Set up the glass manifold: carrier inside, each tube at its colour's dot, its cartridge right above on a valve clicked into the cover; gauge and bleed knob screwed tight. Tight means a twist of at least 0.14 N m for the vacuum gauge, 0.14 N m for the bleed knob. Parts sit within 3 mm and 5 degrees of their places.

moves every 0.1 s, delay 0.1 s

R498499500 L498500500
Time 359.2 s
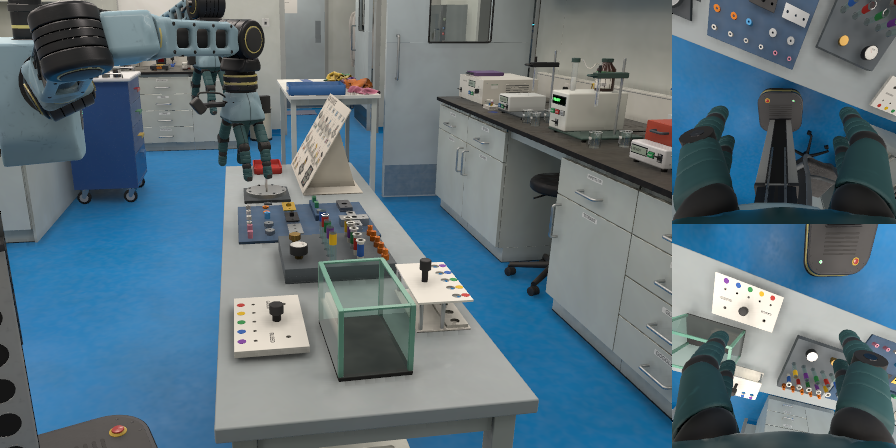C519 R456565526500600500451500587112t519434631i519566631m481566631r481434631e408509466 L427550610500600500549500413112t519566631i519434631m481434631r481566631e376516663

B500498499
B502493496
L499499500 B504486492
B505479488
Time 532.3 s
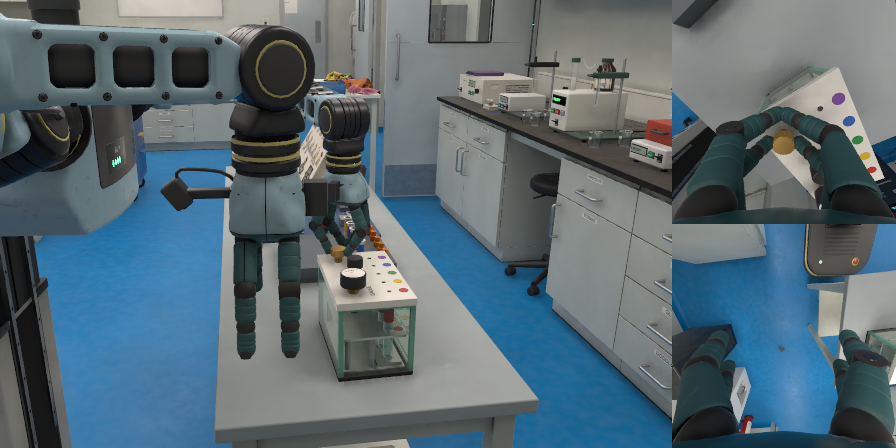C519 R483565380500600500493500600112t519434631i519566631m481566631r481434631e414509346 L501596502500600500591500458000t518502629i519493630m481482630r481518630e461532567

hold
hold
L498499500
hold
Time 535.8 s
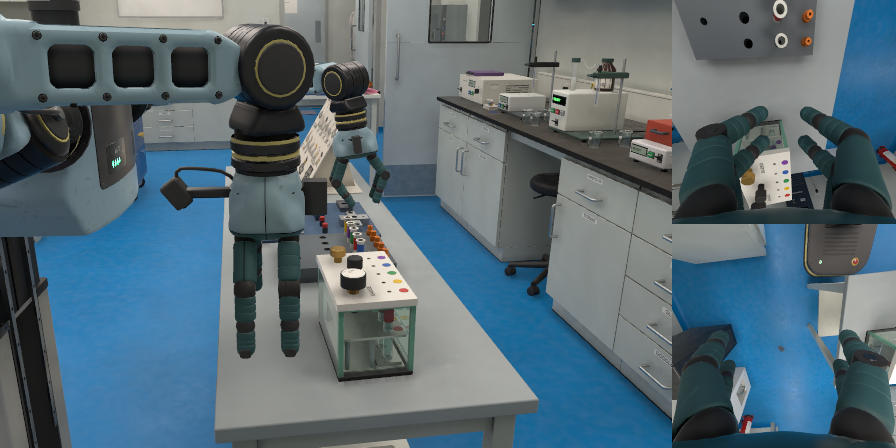C519 R483565380500600500493500600112t519434631i519566631m481566631r481434631e414509346 L512585541517599496597484518032t518524631i519476631m481475631r481524631e441528587

L515531576488452493500
L515531576487453493500
L514532577486455493500
L513532578485457493500
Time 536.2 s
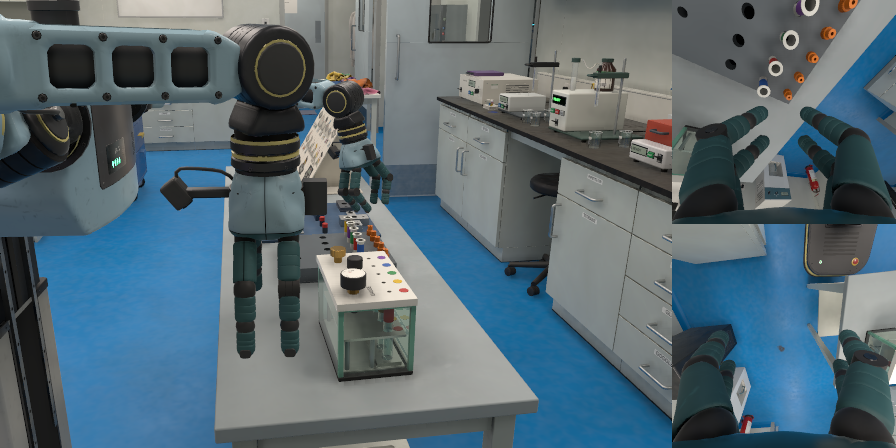C519 R483565380500600500493500600112t519434631i519566631m481566631r481434631e414509346 L517595566527596494571484568032t518524631i519476631m481475631r481524631e430533593

L512531575486462494500
L510529570488467495500e497506501
L509526559490474496500
L507523546493481497500
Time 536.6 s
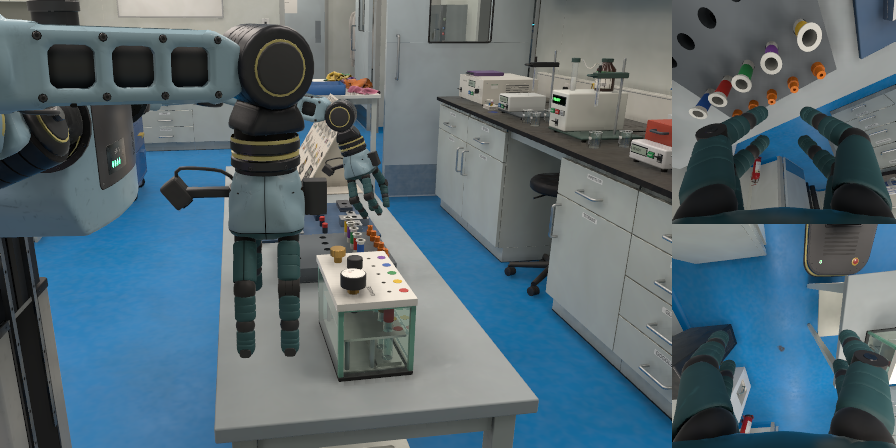C519 R483565380500600500493500600112t519434631i519566631m481566631r481434631e414509346 L521606590536593492536494593032t518524631i519476631m481475631r481524631e426536594

L505519532495488497500
L503515521497492498500
L501512511499495499500
L501508506500497499500
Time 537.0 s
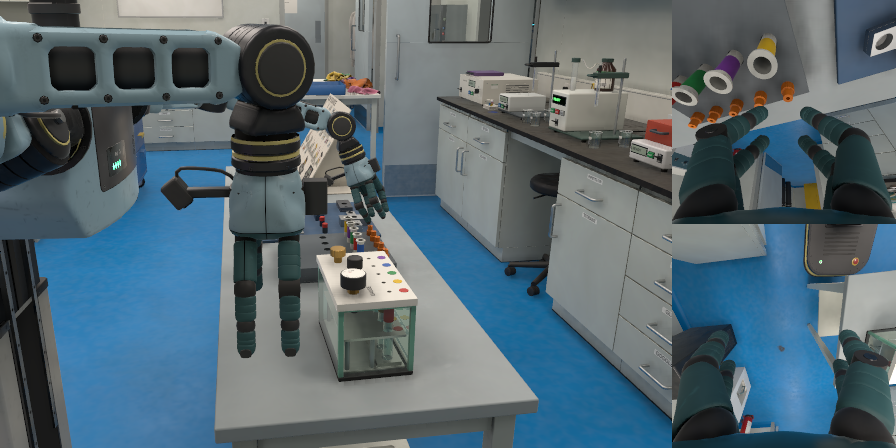C519 R483565380500600500493500600112t519434631i519566631m481566631r481434631e414510347 L522612601539592492521500598032t518524631i519476631m481475631r481524631e428538593

L500506502
hold
hold
hold
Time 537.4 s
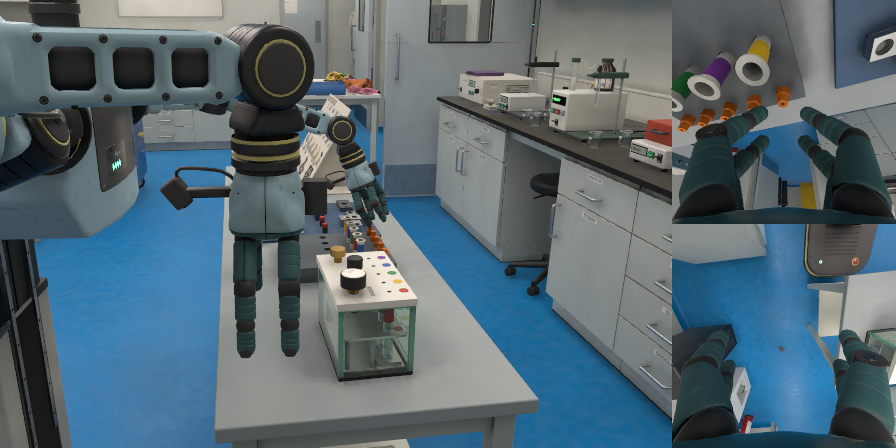C519 R483565380500600500493500600112t519434631i519566631m481566631r481434631e414510347 L523614602540591492519500598032t518524631i519476631m481475631r481524631e429539593

hold
hold
L499499499
L499499498
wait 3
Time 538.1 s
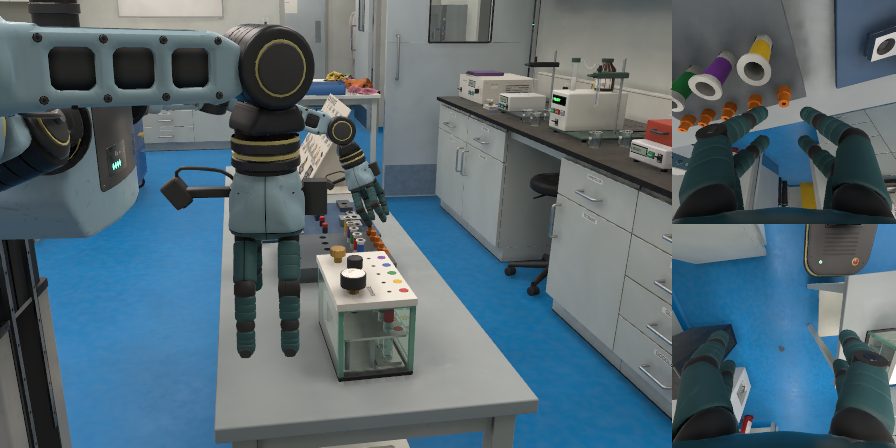C519 R483565380500600500493500600112t519434631i519566631m481566631r481434631e414510347 L523614602540591493520499598032t518524631i519476631m481475631r481524631e429539593

L499502499t500495500i500505500m500505500r500494500
L499506499
L499509499t500495500i500505500m500505500
L499510499t500496499i500506499m500506499r500494498
L499509500t500491497i500515495m500514495r500485495
